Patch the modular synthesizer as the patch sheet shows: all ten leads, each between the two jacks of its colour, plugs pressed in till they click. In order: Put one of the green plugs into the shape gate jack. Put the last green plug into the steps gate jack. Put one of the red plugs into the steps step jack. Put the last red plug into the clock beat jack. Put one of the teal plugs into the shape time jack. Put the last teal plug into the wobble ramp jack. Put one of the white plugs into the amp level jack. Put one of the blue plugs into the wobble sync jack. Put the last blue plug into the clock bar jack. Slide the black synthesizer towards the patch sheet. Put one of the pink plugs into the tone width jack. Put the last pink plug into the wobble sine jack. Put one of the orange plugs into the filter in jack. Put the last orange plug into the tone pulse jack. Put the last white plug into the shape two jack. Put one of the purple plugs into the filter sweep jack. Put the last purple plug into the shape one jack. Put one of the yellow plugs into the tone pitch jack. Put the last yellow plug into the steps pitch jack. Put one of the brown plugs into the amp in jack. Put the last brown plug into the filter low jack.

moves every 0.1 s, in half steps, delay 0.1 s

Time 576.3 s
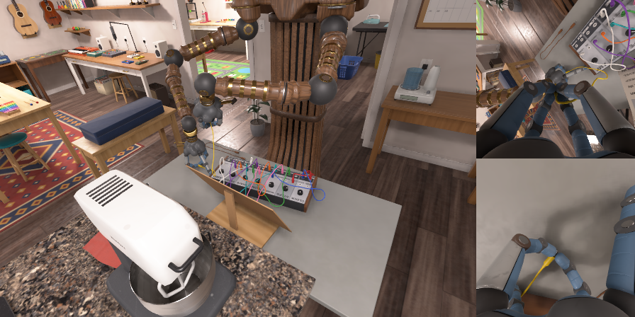C536 R421721538500600500577500563001t500490663i646500658m500511664r357500660e401587619 L454634505487582556582540459005t500513679i513500678m500488679r488500679e567589467

Rt500501499m500497498r498500498 Lt498477485
Rt500503497i497500502m500494495r501500500 Lt498477485
Rt500503497i494500505r504500503 Lt498477485i472501481
Rt500503498i492500506m500496497r505500504 Lt498477485
Ri492500506r502500502 Lt498477485r534501475
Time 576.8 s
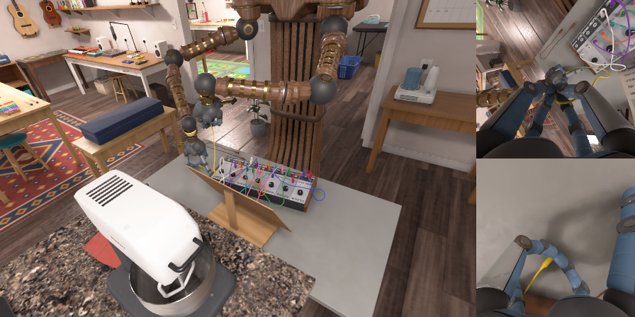C536 R421721538500600500577500563000t500492663i641500662m500508662r363500666e401587619 L454634505487582556582540459005t500513679i513500678m500488679r488500679e567589467

Ri492500506 Lt498477485
Rt500504498i492500506m499495497r501500500 Lt498477485
Rt500504497i492500505m499494496r503500502 Lt498477485
Ri492500505r505500504 Lt498477485
Rt500505496i492500505m500493495r508500505 Lt498477485
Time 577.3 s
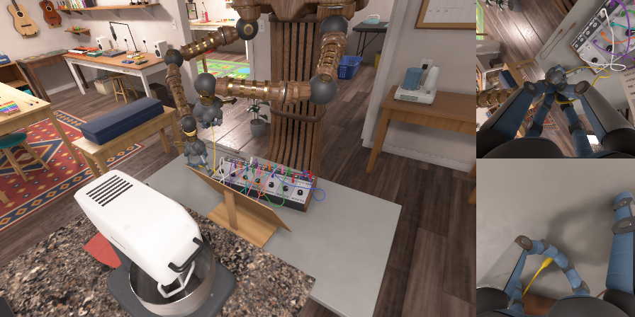C536 R421720538500600500577500563000t500492663i633500668m500508663r364500666e401586619 L454633505487582556582540459005t500513679i513500678m500488679r488501679e567589467

Ri492500505m500492494r508500505 Lt498477485
Ri492500505 Lt498477485
Ri492500505r508500505 Lt498477485
R503498501i492500505r508500505 Lt498477485
Lt498477485
